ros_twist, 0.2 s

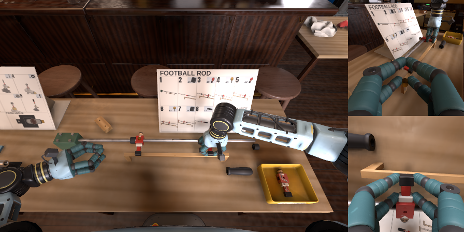R 391 -147 82, -2 0 -100, -7 100 0, 17, tips 19 -16 131, 19 18 131, -19 17 131, -19 -19 130. L 336 249 184, 51 -82 -27, -85 -53 0, 0, tips 19 5 131, 19 -6 131, -19 -13 131, -19 10 131. Base. Head 0 54. Camera 125 0 690, 58 0 -81, 0 -100 0

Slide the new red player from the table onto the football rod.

right_twist: {linear: {x: 0.001, y: 0.234, z: -0.001}, angular: {x: 0.00, y: 0.00, z: 0.00}}
right_gripper: {position: 0.003}
right_thumb: {thumb_x: 0.000, thumb_y: 0.000, thumb_z: 0.000}
right_index: {index_x: 0.000, index_y: 0.000, index_z: 0.000}
right_middle: {middle_x: 0.000, middle_y: 0.000, middle_z: 0.000}
right_ring: {ring_x: 0.000, ring_y: 0.000, ring_z: 0.000}
left_twist: {linear: {x: -0.001, y: 0.002, z: 0.000}, angular: {x: 0.00, y: 0.00, z: 0.00}}
left_gripper: {position: 0.000}
left_thumb: {thumb_x: 0.000, thumb_y: 0.000, thumb_z: 0.000}
left_index: {index_x: 0.000, index_y: 0.000, index_z: 0.000}
left_middle: {middle_x: 0.000, middle_y: 0.000, middle_z: 0.000}
left_ring: {ring_x: 0.000, ring_y: 0.000, ring_z: 0.000}
cmd_vel: {linear: {x: 0.000, y: 0.000}, angular: {z: 0.00}}
head: {pan: 0.00, tilt: 0.00}
